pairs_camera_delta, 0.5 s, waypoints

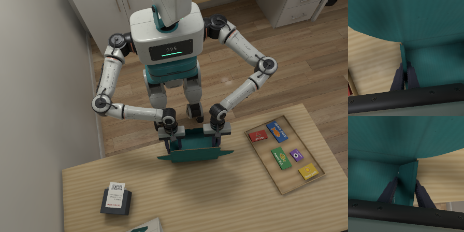R 2 184 1181, 9 71 70, -100 9 5, 50. L 221 165 1171, 9 71 70, -100 9 4, 9. Base. Camera 1174, -7 -43 -90

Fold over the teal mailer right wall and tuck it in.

R: position x=-15 y=+1 z=+0 rotation rx=+0.1 ry=-0.1 rz=+0.0 grip=-50 | L: position x=+1 y=+0 z=+0 rotation rx=+0.0 ry=+0.1 rz=+0.1 grip=-9 | base forward=+0 left=+0 turn_left=+0.0
